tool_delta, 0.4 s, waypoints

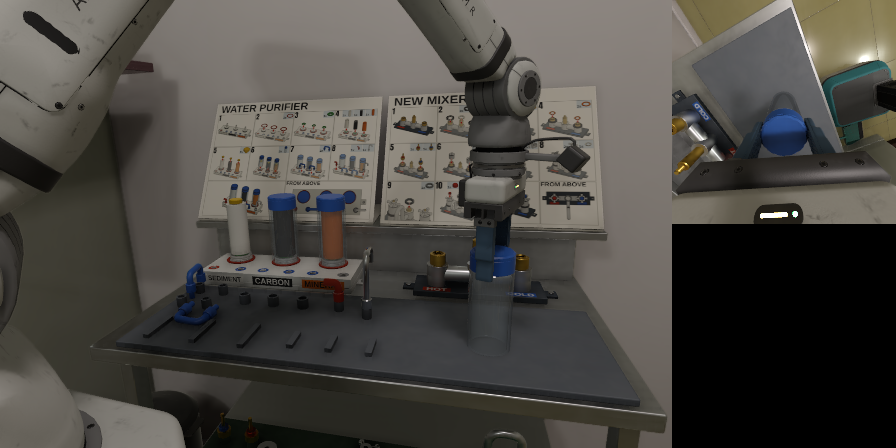R 201 210 561, -1 100 0, -57 -1 -82, 58. Camera 343, -1 25 97, 100 4 0

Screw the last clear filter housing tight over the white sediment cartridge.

R477498422500500491489
